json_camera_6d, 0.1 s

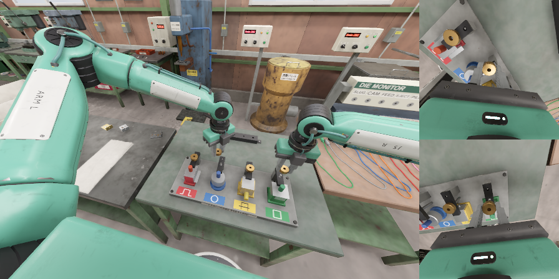R 269 105 502, 0 73 69, 97 16 -18, 30. L 34 48 575, 0 73 69, 84 -37 39, 30. Base. Camera 562, 0 -73 -69
{"right": {"position": [0.269, 0.105, 0.502], "rotation": [0.243, -0.665, 0.706, 0.970, 0.164, -0.179], "gripper": 0.030}, "left": {"position": [0.034, 0.048, 0.575], "rotation": [-0.539, -0.580, 0.611, 0.843, -0.371, 0.391], "gripper": 0.030}, "base": [0.000, 0.000, 0.000]}

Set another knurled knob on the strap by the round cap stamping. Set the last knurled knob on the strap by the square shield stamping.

{"right": {"position": [0.270, 0.112, 0.507], "rotation": [0.246, -0.667, 0.704, 0.969, 0.168, -0.180], "gripper": 0.021}, "left": {"position": [0.045, 0.067, 0.552], "rotation": [-0.556, -0.567, 0.607, 0.831, -0.380, 0.407], "gripper": 0.000}, "base": [0.000, 0.000, 0.000]}
